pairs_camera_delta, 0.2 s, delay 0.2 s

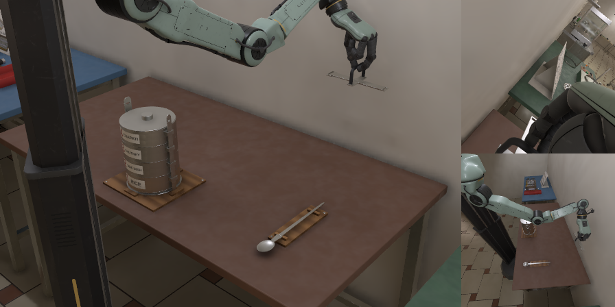R 377 -264 1760, 4 88 47, 75 28 -59, 5, tips 20 43 148, 31 68 150, 8 68 150, -13 51 67. Base. Camera 999, -2 -87 -49

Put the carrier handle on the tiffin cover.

position x=+0 y=+0 z=+0 grip=-5 thumb thumb_x=+1 thumb_y=+11 thumb_z=-4 index index_x=-1 index_y=-5 index_z=-2 middle middle_x=-1 middle_y=-5 middle_z=-3 ring ring_x=+0 ring_y=+0 ring_z=+0 | base forward=-29 left=+0 turn_left=+0.2
